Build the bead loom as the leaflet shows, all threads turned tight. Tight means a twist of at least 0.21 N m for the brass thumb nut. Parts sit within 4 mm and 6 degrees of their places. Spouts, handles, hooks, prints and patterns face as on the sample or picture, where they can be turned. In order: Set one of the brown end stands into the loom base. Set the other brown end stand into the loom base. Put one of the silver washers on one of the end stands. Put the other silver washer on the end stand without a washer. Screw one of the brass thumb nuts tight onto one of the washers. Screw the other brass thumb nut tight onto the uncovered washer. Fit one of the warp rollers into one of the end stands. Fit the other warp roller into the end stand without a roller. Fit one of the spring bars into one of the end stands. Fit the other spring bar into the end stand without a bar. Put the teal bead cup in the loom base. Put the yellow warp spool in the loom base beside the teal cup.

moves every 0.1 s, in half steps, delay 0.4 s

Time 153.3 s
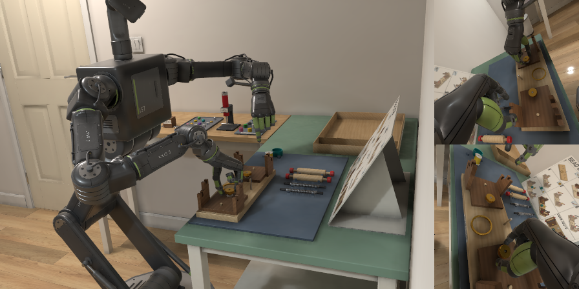C518 R500637553502600501590498543019t515522625i516568626m507545569r490542562l479541556e415601500 L527612598500600500506500600019t515477624i515429626m506457574r490460566l478461560e520570696

Rt508512499i495488497
Rt511513498i493487496
Rt511507499i494491497
Rt511507499i494492497
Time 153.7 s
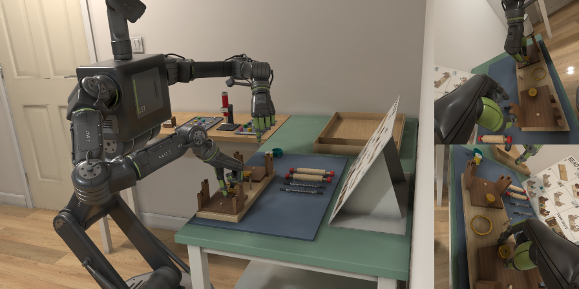C518 R500637553502600501590498543008t497529625i531561626m507545569r490542562l479541556e415601500 L527612598500600500506500600019t515477624i515429626m506457574r490460566l478461560e520570696

Rt512507499i494492497
Rt512508498i493492496
Rt512509498i493492496
Rt513510497i493491496
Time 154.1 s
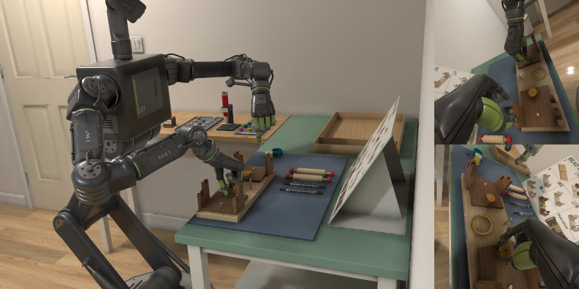C518 R500637553502600501590498543003t501533624i529557626m507545569r490542562l479541556e415601500 L527612598500600500506500600019t515477624i515429626m506457574r490460566l478461560e520570696

Rt512512496i494490496
Rt510513496i495489496
Rt508514496
Rt502499500i498501500
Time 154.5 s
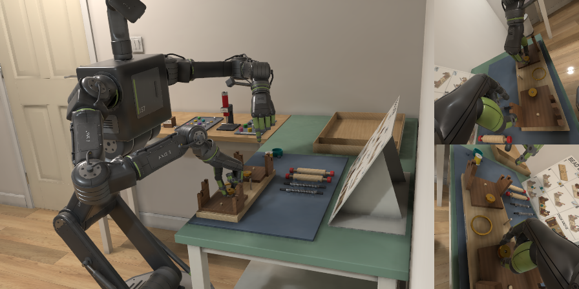C518 R500637553502600501590498543010t507528625i523562626m507545569r490542562l479541556e415601500 L527612598500600500506500600019t515477624i515429626m506457574r490460566l478461560e520570696

Rt501496500i499504500
Rt500495500i500504500
Rt495497500i505503500
Rt487501500i511499500
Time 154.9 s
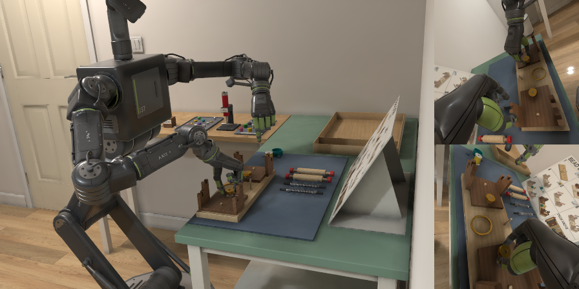C518 R500637553502600501590498543012t516527625i515564626m507545569r490542562l479541556e415601500 L528612598500600500506500600019t515477624i515429626m506457574r490460566l478461560e520570696

Rt483506500i515494500
Rt485508500i513492500
Rt495510499i506491499
Rt504512499i497489498
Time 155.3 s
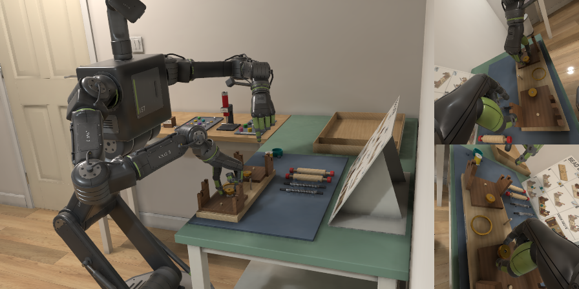C518 R500637553502600501590498543019t513522625i517568626m507545569r490542562l479541556e415601500 L527612598500600500506500600019t515477624i515429626m506457574r490460566l478461560e520570696

Rt510513499i492487497
Rt511508500
Rt511507500i495492497
Rt512507499i495492496
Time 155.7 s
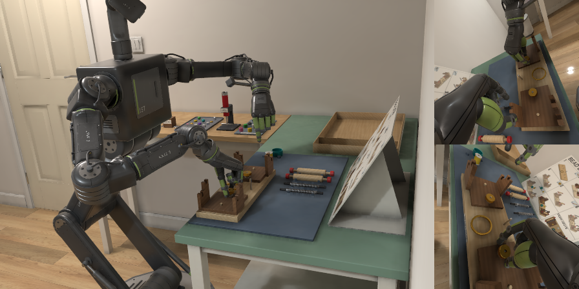C518 R500637553502600501590498543005t498532625i532559626m507545569r490542562l479541556e415601500 L528612598500600500506500600019t515477624i515429626m506457574r490460566l478461560e520570696

Rt512508498i494492496
Rt512509497i493492496
Rt513510497i493492496
Rt512511497i493490496
